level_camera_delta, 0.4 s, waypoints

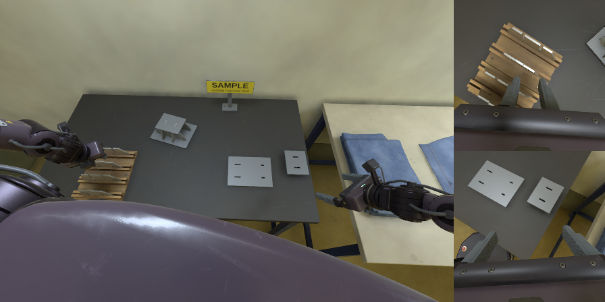R 343 609 222, -31 82 48, 84 0 54, 110. L -476 648 344, -16 92 34, 91 1 42, 31. Base. Camera 1625, 0 86 50, 100 0 0

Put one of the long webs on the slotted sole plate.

R500500500 L476507489485445487500 B500500500
